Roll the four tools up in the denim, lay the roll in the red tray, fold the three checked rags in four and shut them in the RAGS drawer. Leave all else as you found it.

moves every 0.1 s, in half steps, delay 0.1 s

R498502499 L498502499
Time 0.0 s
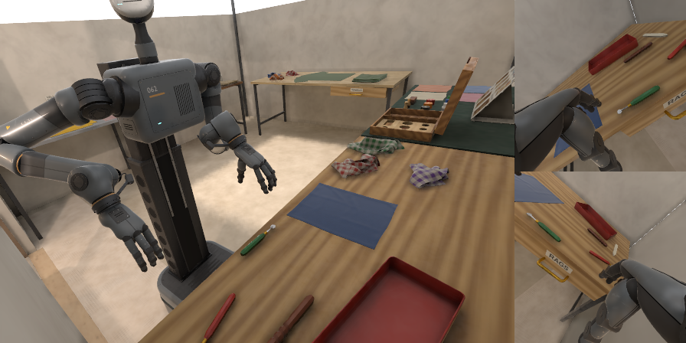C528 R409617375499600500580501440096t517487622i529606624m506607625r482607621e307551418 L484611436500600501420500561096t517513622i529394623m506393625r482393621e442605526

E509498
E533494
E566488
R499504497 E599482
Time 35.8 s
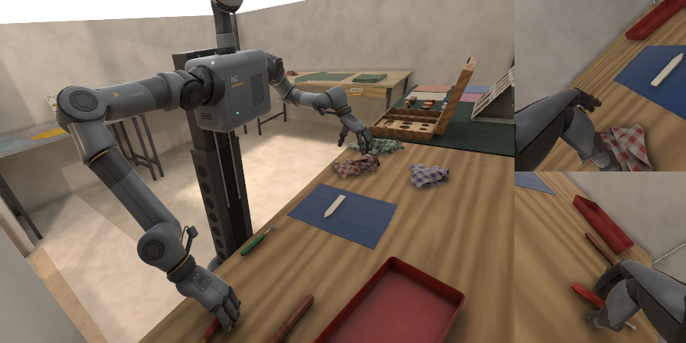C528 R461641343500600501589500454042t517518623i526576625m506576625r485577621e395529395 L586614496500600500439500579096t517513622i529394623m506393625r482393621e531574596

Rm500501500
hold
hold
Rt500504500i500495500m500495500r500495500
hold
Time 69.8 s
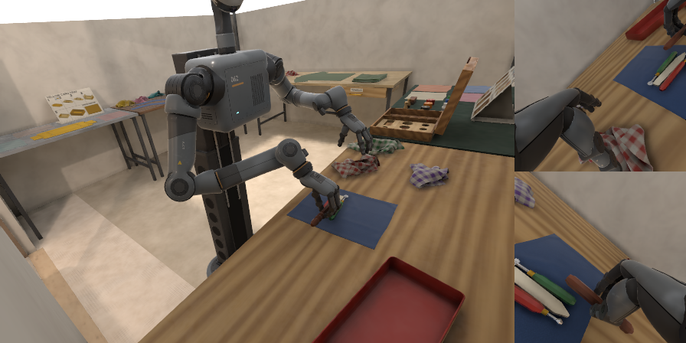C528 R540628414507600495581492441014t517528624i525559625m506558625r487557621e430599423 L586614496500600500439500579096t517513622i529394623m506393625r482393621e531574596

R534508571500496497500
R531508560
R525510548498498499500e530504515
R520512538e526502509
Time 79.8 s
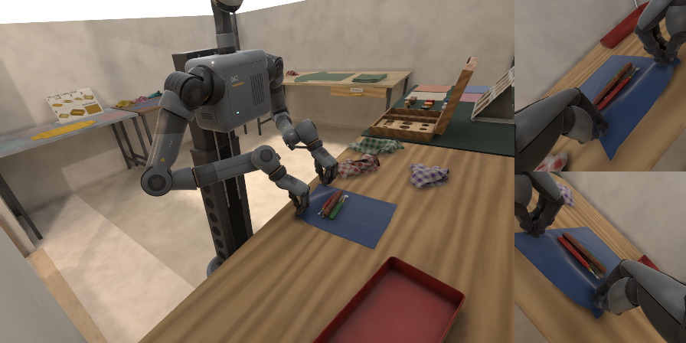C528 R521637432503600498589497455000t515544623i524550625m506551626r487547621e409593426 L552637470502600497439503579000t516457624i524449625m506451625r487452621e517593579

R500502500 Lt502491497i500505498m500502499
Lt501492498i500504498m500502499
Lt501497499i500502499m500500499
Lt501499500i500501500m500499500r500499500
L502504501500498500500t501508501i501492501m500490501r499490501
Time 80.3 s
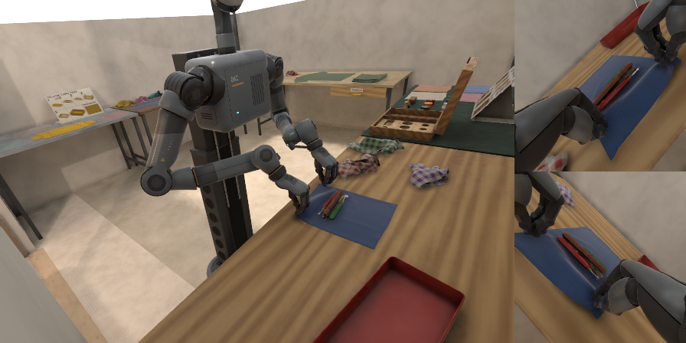C528 R521637432503600498589497455000t515544623i524550625m506551626r487547621e409593426 L552637470502600497439503579000t516458624i524448625m506449625r487449621e517593579

L502504501500496500500t500522501i502480501m500476502r498477501
L502504501500496500500t500528500i502477500m500474500r498474500
L502504501i502480499m500484499r499484499
L502504501500496500500m500491499r499490499
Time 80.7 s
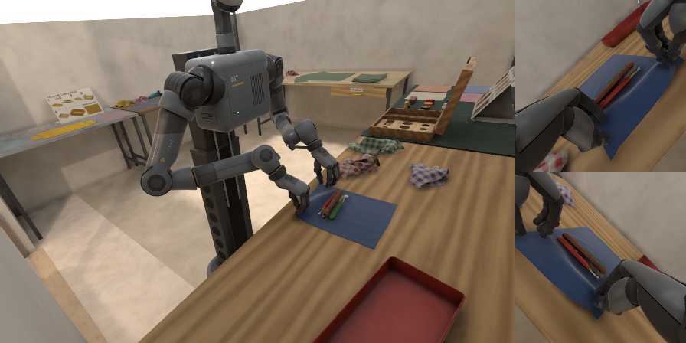C528 R521637432503600498589497455000t515544623i524550625m506551626r487547621e409593426 L552637470502600497437503578030t517476625i526431626m506428626r485429622e517594578

L502504501
L502504501500496500500
L502504501i500499500
L502504501500496500500
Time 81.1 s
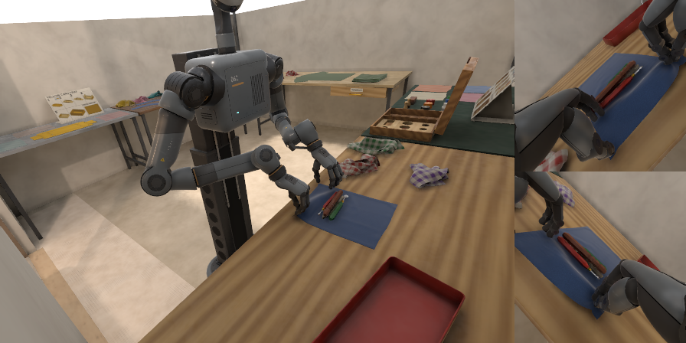C528 R521637432503600498589497455000t515544623i524550625m506551626r487547621e409593426 L552637471502600497435503576051t516487624i527420625m506420625r484419621e516594578

L502504501
L502504501500496500500
L502504501
L502506501500498500500
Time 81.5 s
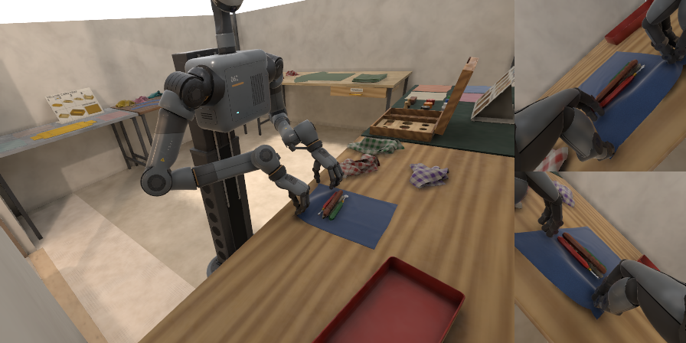C528 R521637432503600498589497455000t515544623i524550625m506551626r487547621e409593426 L553638471502600497433503574051t516487624i527419625m506419625r484419621e515594578

L502506501500498500500
hold
hold
L500506500
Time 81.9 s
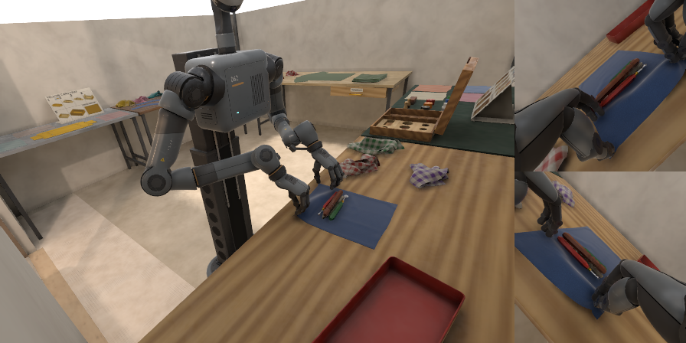C528 R521637432503600498589497455000t515544623i524550625m506551626r487547621e409593426 L553638471502600497432503573051t516487624i527419625m506419625r484419621e514594578

L500510500
L500512500
L500510500
L500510500e504498501
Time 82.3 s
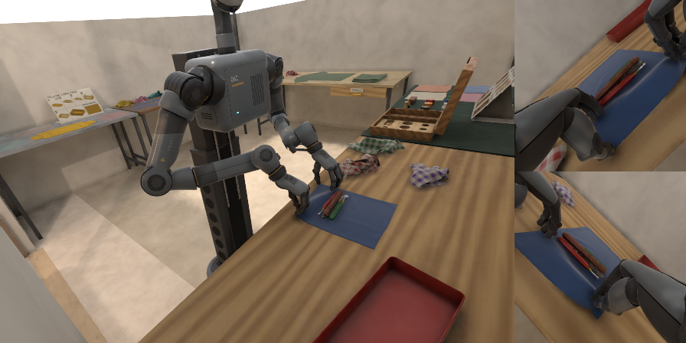C528 R521637432503600498589497455000t515544623i524550625m506551626r487547621e409593426 L553640471502600497432503573051t516487624i527419625m506419625r484419621e514594578

L500512500e504498501
hold
Lt501500500
hold
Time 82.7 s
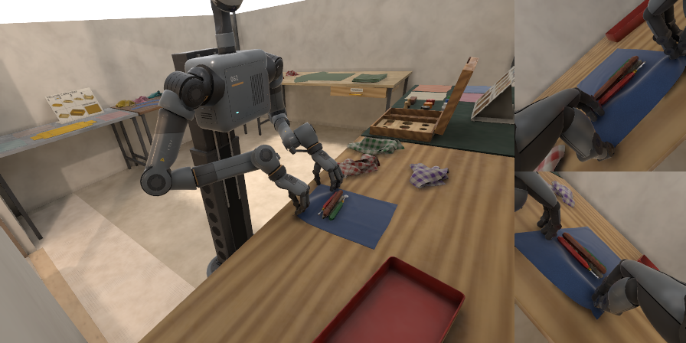C528 R520637432503600498589497455000t515544623i524550625m506551626r487547621e409593426 L553641471502600497432503574052t516487624i527419625m506419625r484419621e515594578

hold
Lt501497500i500503500m500503500r500503500
Lt501492500i499509500m500509500r501509500
Lt501498500i500501500m500501500r501507500
Lt501493499i500502499m500501499r501506499
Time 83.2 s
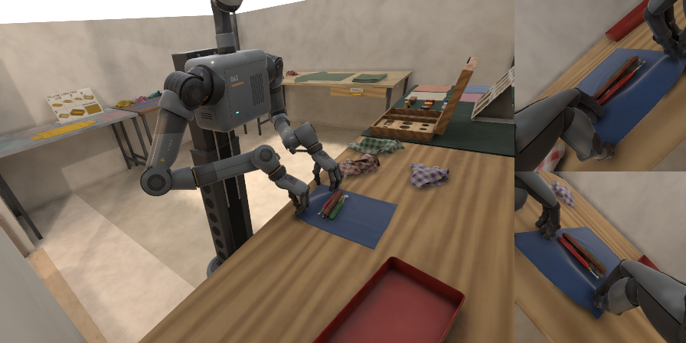C528 R520637432503600498589497455000t515544623i524550625m506551626r487547621e409593426 L553641471502600498432503574044t516486624i526425625m506425625r485424622e515594578

Lt501488499i500504499m500502499r500504499
hold
Lr500502500
Lt501494499i500504500m500503500r500503500
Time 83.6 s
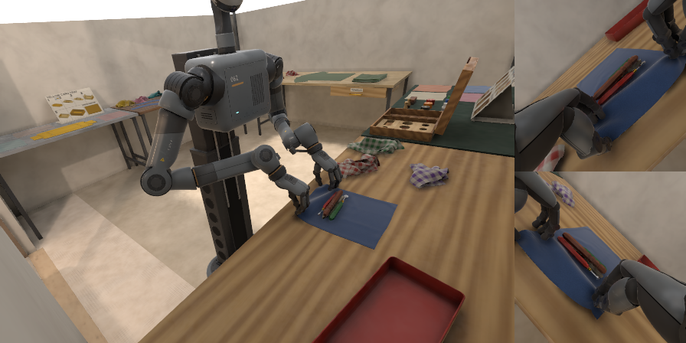C528 R521637432503600498589497455000t515544623i524550625m506551626r487547621e409593426 L553641471502600498432503574033t517477623i526428624m506426624r485429621e515594578

Lt501495499i500504500m500504500r500503500
Lt501495500r500503500
Lt500496500i500503500m500503500r500503500
Lt500496500i500503500m500503500r500503500
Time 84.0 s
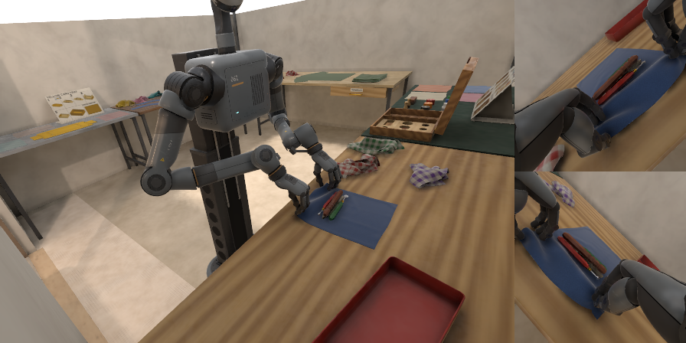C528 R521637432503600498589497455000t515544623i524550625m506551626r487547621e409593426 L553641471502600497432503574024t517472622i525432624m506430624r486433621e515594578

Lm500503500r500504500
Lt500499500
Lt500501500m500502500r500503500
Lt500502501
Lr500502500
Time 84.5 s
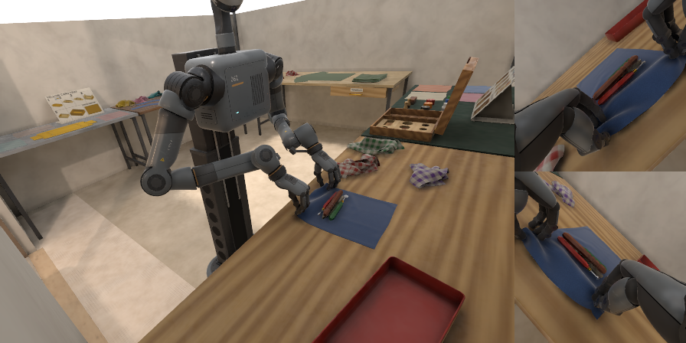C528 R521637432503600498589497455000t515544623i524550625m506551626r487547621e409593426 L553641471502600497432503574019t517470622i525435624m506433624r486437621e515594578

Lt500501501
Lt500496500i500503500m500502500
Lt500495499i500504500m500503500
Lt500494498i500504499m500503499r500501500
Lt501495498i500504499m500504499r500502500
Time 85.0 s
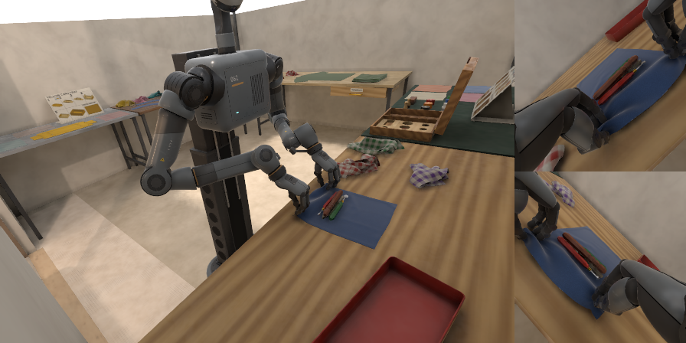C528 R521637432503600498589497455000t515544623i524550625m506551626r487547621e409593426 L553641471502600497432503574013t517466622i525438624m506436624r486439621e515594578

Lt501497499r500502500
hold
hold
Lr500501500
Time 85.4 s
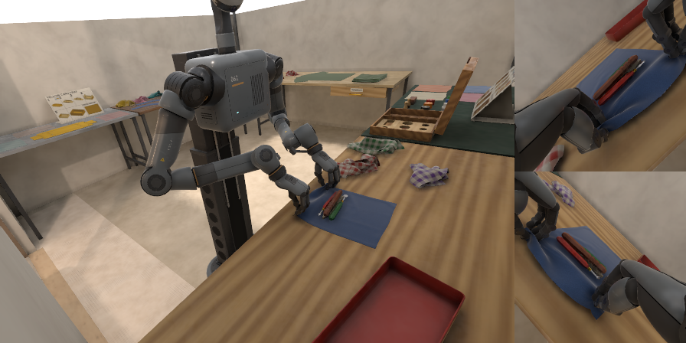C528 R521637432503600498589497455000t515544623i524550625m506551626r487547621e409593426 L553641471502600497432503573007t518463621i525441623m506438623r486441621e515594578

Lt500499500
Lt500496500i500502500m500502500
Lt501489496i499506498m500504499
Lt502483494i499510497m500506499r500501500
Lt502485494i499509497m500506498r500502500
Li499510497
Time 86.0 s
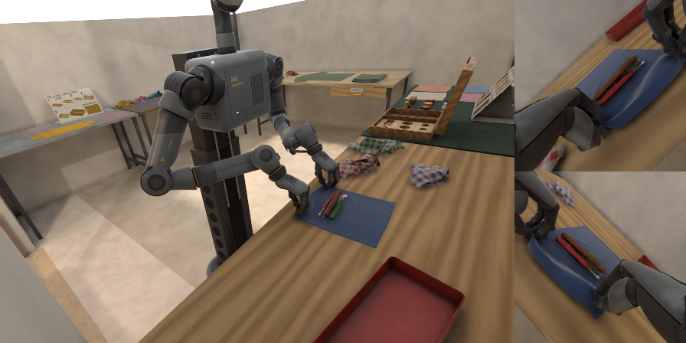C528 R521637432503600498589497455000t515544623i524550625m506551626r487547621e409593426 L553641471502600497432503573000t518458620i524443623m506441623r486442621e514594578

Lt502486494i499511496m500505498r500503500
hold
Lt502485494i499512496m500505499
Lr500501500
Lm500505498
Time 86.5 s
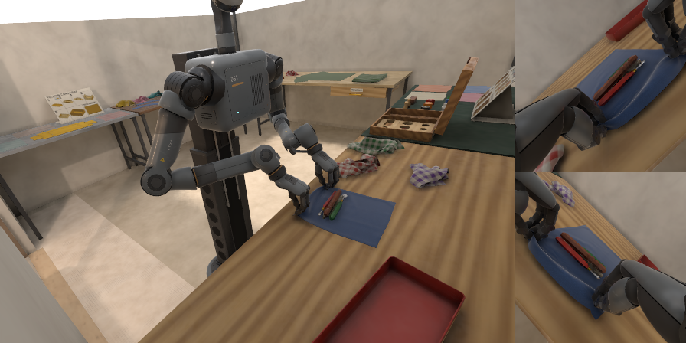C528 R521637432503600498589497455000t515544623i524550625m506551626r487547621e409593426 L553641471502600497432503573000t517457620i524443624m506443623r487445621e514594578

Lt502484493i499513495m500506498r500502500
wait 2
R500498500502500501500 L500500500502500501500
R503492500503500503500 L501494498503500503500t503483493
R505486497505500507500 L505486497506500505500m500506497
R507482495505500510500 L508480494509500508500i499514495
